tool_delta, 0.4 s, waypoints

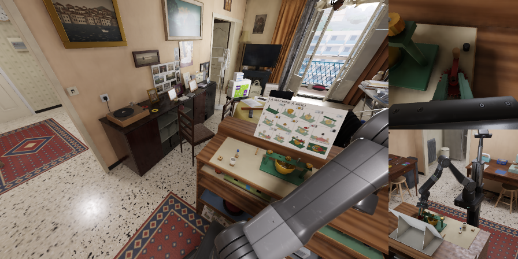R 655 648 399, 24 71 66, 94 0 -34, 19. Base. Camera 687, 0 57 82, 100 0 0

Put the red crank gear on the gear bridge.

R553501452458510532494 B500500500
